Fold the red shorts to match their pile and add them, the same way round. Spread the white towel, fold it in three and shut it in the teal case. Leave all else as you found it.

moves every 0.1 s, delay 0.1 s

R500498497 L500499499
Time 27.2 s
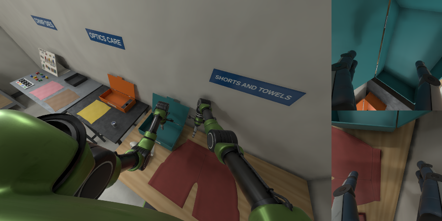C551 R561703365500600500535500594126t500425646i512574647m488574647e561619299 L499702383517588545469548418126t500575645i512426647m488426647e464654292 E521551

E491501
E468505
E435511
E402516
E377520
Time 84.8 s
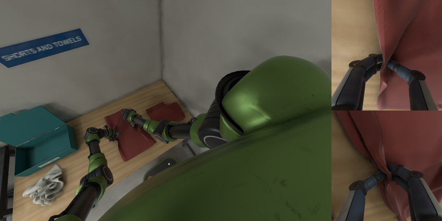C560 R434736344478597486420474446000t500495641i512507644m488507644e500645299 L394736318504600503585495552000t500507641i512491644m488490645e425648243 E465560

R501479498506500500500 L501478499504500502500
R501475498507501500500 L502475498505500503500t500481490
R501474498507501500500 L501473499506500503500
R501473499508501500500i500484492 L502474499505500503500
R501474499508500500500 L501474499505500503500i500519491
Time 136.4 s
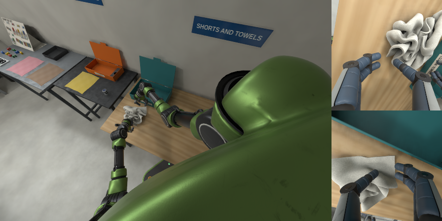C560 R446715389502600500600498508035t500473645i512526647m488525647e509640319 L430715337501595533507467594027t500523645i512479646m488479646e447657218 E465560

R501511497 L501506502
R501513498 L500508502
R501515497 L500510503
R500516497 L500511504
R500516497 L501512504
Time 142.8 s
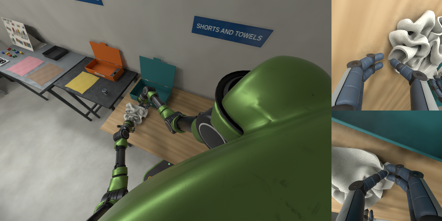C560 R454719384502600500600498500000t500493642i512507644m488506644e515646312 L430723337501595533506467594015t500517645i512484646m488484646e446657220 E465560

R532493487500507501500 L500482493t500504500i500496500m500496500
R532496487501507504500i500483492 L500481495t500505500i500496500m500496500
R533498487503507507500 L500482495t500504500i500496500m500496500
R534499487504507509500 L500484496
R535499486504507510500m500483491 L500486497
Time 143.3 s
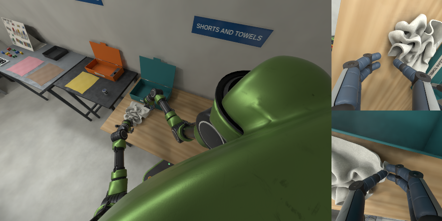C560 R467717379497600502599503490000t500493642i512507644m488506644e524652301 L430716335501595533506467594027t500523645i512479646m488478646e447657217 E465560

R533499487503506509500
R530500487503505508500 L500495499
R526500489503504507500
R521500491502503505500
R513499494501502503500
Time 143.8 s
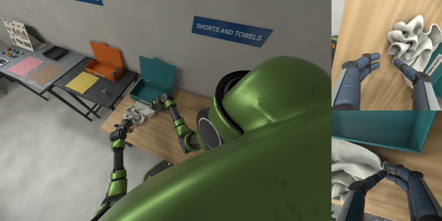C560 R478717375485599507597516483000t500493642i512507644m488506644e533656288 L429714335501595532506468594029t500524645i512477647m488477646e447657216 E465560

R507499497
R503500498500501501500
hold
R500499499
hold
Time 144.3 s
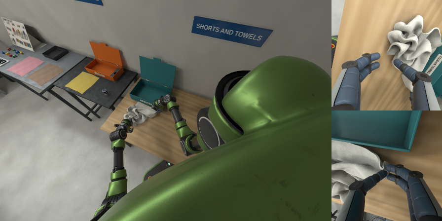C560 R481717374483598508597518481000t500493642i512507644m488506644e535657284 L429714335501595532506468594029t500524645i512477647m488477646e447657216 E465560

R502497498501500501500
R507493497501501503500
R513488495502502505500
R519483493502503507500
R524480491503504509500
R527476491503505511500
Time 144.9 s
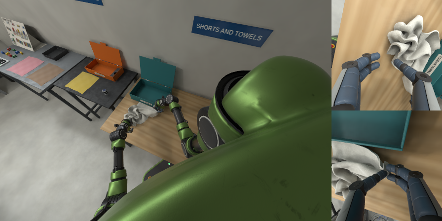C560 R484714373479597510595523480000t500493642i512507644m488506644e537657281 L430714335501595532506468594029t500524645i512477647m488477646e447657216 E465560

R529475491503505512500
R530474492503505513500
R531474493504505512500
R531473494506506510500
R531473494507507509500
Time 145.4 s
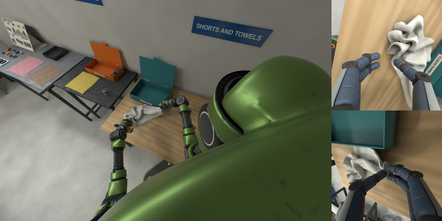C560 R495704370464592516589539475000t500493642i512507644m488506644e539657271 L429714335501595532506468594029t500524645i512477647m488477646e447657216 E465560

R531473495508508508500
R531474496507508507500
R529476497507507506500
R526479499506507506500
R522483500506506505500
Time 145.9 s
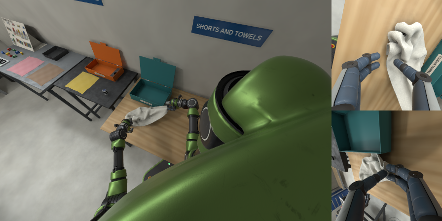C560 R506694369456586528581551471000t500493642i512507644m488506644e537656262 L429714335501595532506468594029t500524645i512477647m488477646e447657217 E465560

R516487500
R509492499
R504496499501501501500
hold
hold
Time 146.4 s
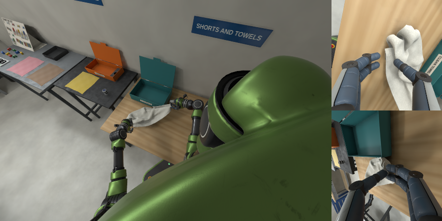C560 R513689369454581536577557470000t500493642i512507644m488506644e535656259 L429714335501595532506468594029t500524645i512477647m488477646e447657217 E465560

hold
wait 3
R504497500
R510493501501501501500
R517489504502502501500
R522487505502502501500
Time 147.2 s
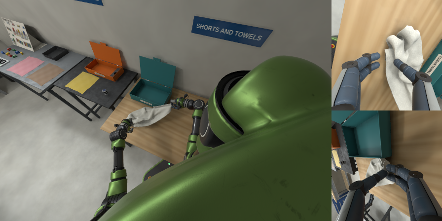C560 R515687370453581536576558469000t500493642i512507644m488506644e535656260 L429714335501595532506468594029t500524645i512477647m488477646e447657217 E465560

R525485506503502501500
R527483507503502502500
R528482508503503502500
R529482508503503502500
R529482507503503502500
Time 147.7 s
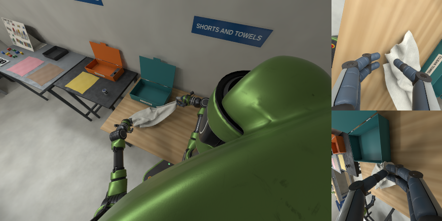C560 R525681373453578541573560469000t500493642i512507644m488506644e535657264 L429714335501595532506468594029t500524645i512477647m488477646e447657217 E465560

R529482507503503502500
R528483507503503501500
R526484507502503501500
R523486506502502501500
R518489504502502501500
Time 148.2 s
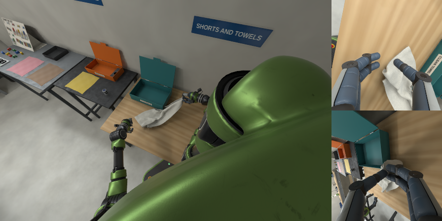C560 R537675376453575546571563469000t500493642i512507644m488506644e536657269 L429714335501595532506468594029t500524645i512477647m488477646e447657216 E465560

R512492502
hold
hold
hold
hold
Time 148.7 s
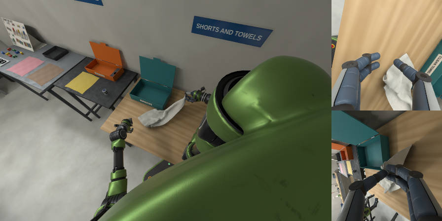C560 R541672377453574548570564469000t500493642i512507644m488506644e537657272 L429714335501595532506468594029t500524645i512477647m488477646e446657216 E465560

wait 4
R497491498501499501500
R494483497503498502500
R490473496504496503500
R486465495506495504500
R482457494507494505500
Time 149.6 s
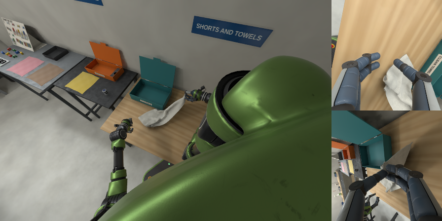C560 R539668377451573548569566471000t500493642i512507644m488506644e537657272 L429714335501595532506468594029t500524645i512477647m488477646e446657216 E465560

R478452492508494506500
R475450491508493506500
R472450490509493506500
R470451489510494506500
R468453489510495506500
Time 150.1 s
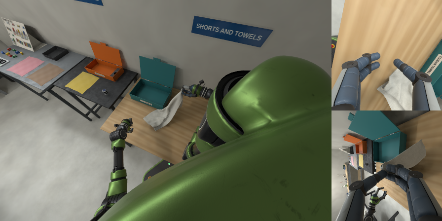C560 R530650375442564551567573484000t500493642i512507644m488506644e537657272 L429714335501595532506468594029t500524645i512477647m488477646e446657216 E465560

R466455488512497505500
R464457487513499504500
R462458486515501503500
R460460485515501503500
R458461485516502503500
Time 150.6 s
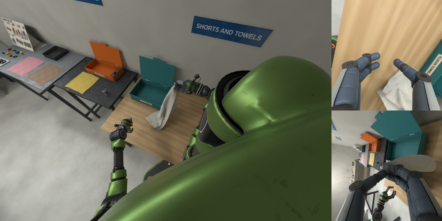C560 R516632371437552558563578499000t500493642i512507644m488506644e536657267 L429714335501595532506468594029t500524645i512477647m488477646e447657216 E465560

R457463484515502503500
R459467485514502502500
R462471486513501502500
R468477488511501502500
R474483491509501502500
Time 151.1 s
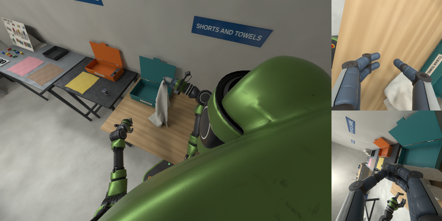C560 R499617366438537569561578513000t500493642i512507644m488506644e536656257 L429714335501595532506468594029t500524645i512477647m488477646e447657217 E465560

R483489494
R491494496
hold
hold
hold
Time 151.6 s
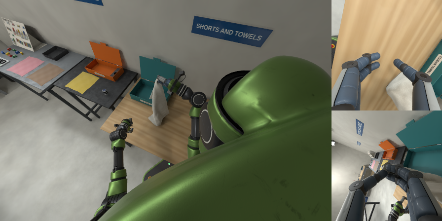C560 R492613364438531572560578518000t500493642i512507644m488506644e539655254 L429714335501595532506468594029t500524645i512477647m488477646e447657217 E465560

hold
hold
hold
hold
hold
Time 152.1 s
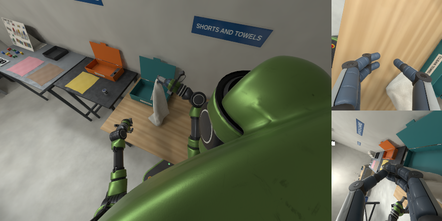C560 R492613364438531572560578518000t500493642i512507644m488506644e539655254 L429714335501595532506468594029t500524645i512477647m488477646e447657217 E465560

hold
hold
hold
hold
hold
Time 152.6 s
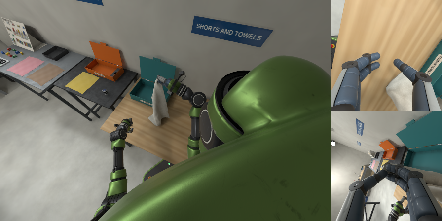C560 R492613364438531572560578518000t500493642i512507644m488506644e539655254 L429714335501595532506468594029t500524645i512477647m488477646e447657217 E465560

hold
hold
hold
hold
hold
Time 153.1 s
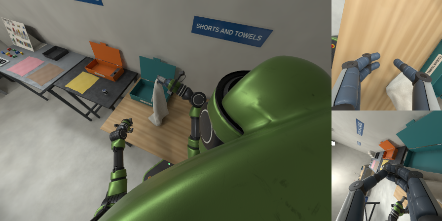C560 R492613364438531572560578518000t500493642i512507644m488506644e539655254 L429714335501595532506468594029t500524645i512477647m488477646e447657217 E465560

hold
hold
hold
hold
hold
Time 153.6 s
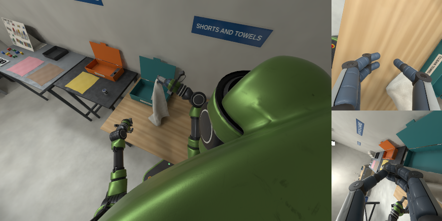C560 R492613364438531572560578518000t500493642i512507644m488506644e539655254 L429714335501595532506468594029t500524645i512477647m488477646e447657217 E465560

hold
hold
hold
hold
hold
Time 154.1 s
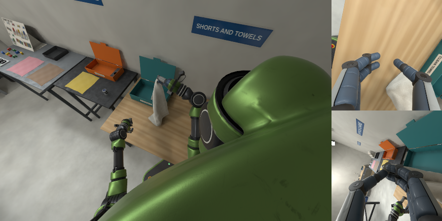C560 R492613364438531572560578518000t500493642i512507644m488506644e539655254 L429714335501595532506468594029t500524645i512477647m488477646e447657217 E465560

hold
hold
hold
hold
hold
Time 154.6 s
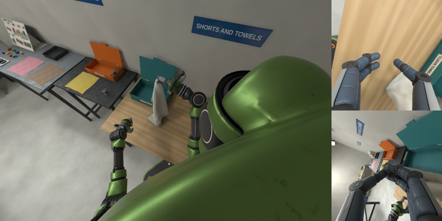C560 R492613364438531572560578518000t500493642i512507644m488506644e539655254 L429714335501595532506468594029t500524645i512477647m488477646e447657217 E465560

hold
hold
hold
hold
hold
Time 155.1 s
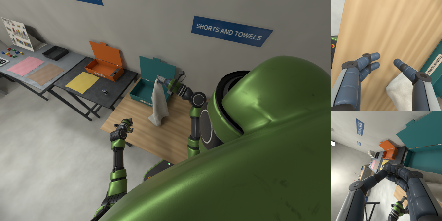C560 R492613364438531572560578518000t500493642i512507644m488506644e539655254 L429714335501595532506468594029t500524645i512477647m488477646e447657217 E465560

hold
hold
hold
hold
hold
L497500497499501501500t500501500i500499500
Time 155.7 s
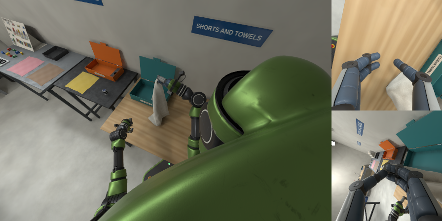C560 R492613364438531572560578518000t500493642i512507644m488506644e539655254 L429714335501595532506468594029t500524645i512477647m488477646e447657217 E465560

L494500494499502502500m500499500
L490500490498503503500
L488500487497505504500t500501500i500499500m500498500
L486500485497506505500m500499500
L484500484496507505500t500502500i500498500m500498500
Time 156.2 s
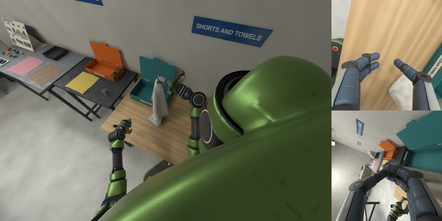C560 R492613364438531572560578518000t500493642i512507644m488506644e539655254 L427714333499595531510470595031t500525646i512476647m488476647e447657216 E465560

L482499482497508506500m500499500
L482498481497510506500t500502500i500498500m500498500
L481498480497511507500m500499500
L481497480497512507500t500501500i500498500m500498500
R498499499501498499500 L482496480498513507500t500501500i500499500
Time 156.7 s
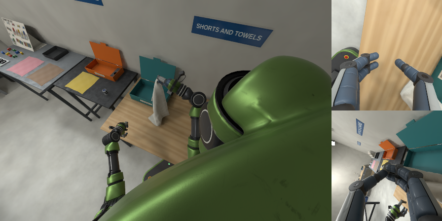C560 R492613364438531572560578518000t500493642i512507644m488506644e539655254 L420714326495596527523475594036t500527646i512474647m488474647e447657213 E465560

R495500499502497498500 L483495481499513507500t500502500i500498500m500498500
R491501500504496497500 L484495481500514507500i500499500
R489501500505495497500 L485494482501514507500t500502500i500498500m500498500
R488501501505493496500 L486493483501515506500m500499500
R487501501506492496500 L487491484502515506500t500502500i500498500m500498500
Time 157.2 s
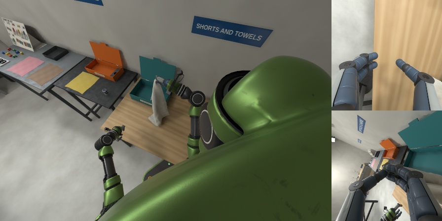C560 R490613364436530570561576523000t500493642i512507644m488506644e539655256 L412712319490596527543480588040t500529646i512472647m488472647e448657210 E465560

R485502501506492496500 L488490485503515506500t500501500m500499500
R484502501507491495500 L490490486504515507500t500502500i500498500m500498500
R482502500508491495500 L491488487506515507500t500501500
R481501500509490495500 L492487487506515507500t500502500i500498500m500498500
R479500499510489495500 L492486488507516507500t500501500
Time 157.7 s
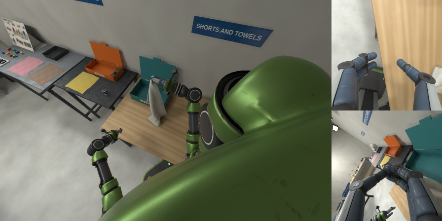C560 R483614365430529565562569537000t500493642i512507644m488506644e539656262 L408708313488593534562481576044t500531646i512470647m488470647e450657208 E465560

R478500499510488495500 L493485489508516507500t500502500i500498500m500498500
R476500499511487495500 L494485490509516507500
R475500499512486495500 L495483490510515507500t500502500i500498500m500498500
R474498497513485496500 L496482490511515507500
R474497496513485497500 L497480491512515507500t500502500i500498500m500498500
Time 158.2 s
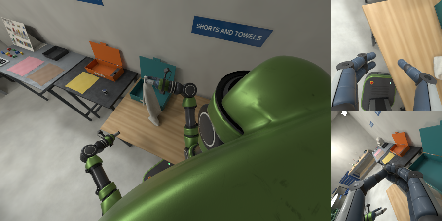C560 R474615365422525557559558556000t500493642i512507644m488506644e539657271 L405702309488587547579480558048t500533646i512468647m488468647e452657206 E465560

R474496495513485497500 L498479491513516508500
R475496494513485497500 L499478491513516508500t500502500i500498500m500498500
R476495493513486498500 L501476491514515509500
R477495493513486499500 L501475491515515509500t500502500i500498500m500498500
R478495492512487499500 L503474490516514509500
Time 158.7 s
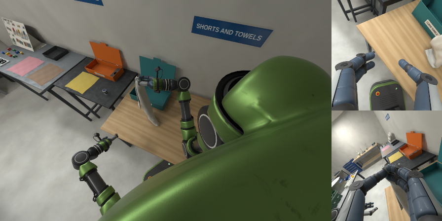C560 R464613363413520545549545575000t500493642i512507644m488505644e537657281 L404695306491578562590481538052t500535646i512466647m488466647e455657204 E465560

R480494492511487500500 L503472490516514509500t500502500i500498500m500498500
R481494492510488500500 L504472489517514509500t500501500
R483494492510489500500 L504472490517513509500t500501500m500498500
R484494492509490501500 L505473490516512508500t500501500i500499500
R486495492508490501500 L505475490515511508500i500499500
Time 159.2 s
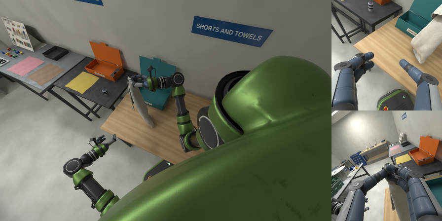C560 R454611360406514531533530589000t500493642i512507644m488505644e534656289 L405682303496559581598488513056t500537646i512464647m488464647e459656203 E465560

R488495493507491501500 L505477490514510507500t500501500
R489495493507492501500 L505479490513508507500t500501500i500499500m500499500
R490495493506493501500 L505481491511507506500t500501500i500499500
R492496494506494501500 L505484493509506505500
R495497495 L503489495506504503500i500499500
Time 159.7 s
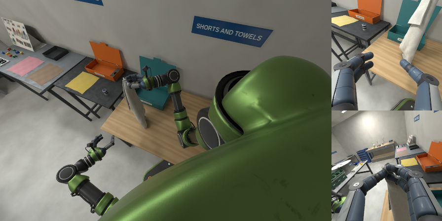C560 R449609357403510520522521595000t500493642i512507644m488505644e531655295 L407673299503542591600497499059t500538645i512463647m488463647e461656203 E465560

hold
hold
hold
hold
hold
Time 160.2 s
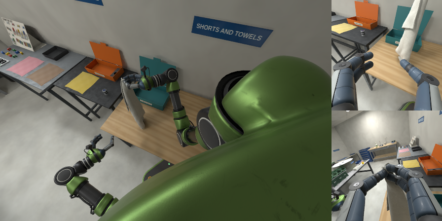C560 R447609356402509517519517597000t500493642i512507644m488505644e531654296 L408670298505537593600500495059t500539645i512462647m488462647e461656203 E465560

hold
hold
hold
hold
hold
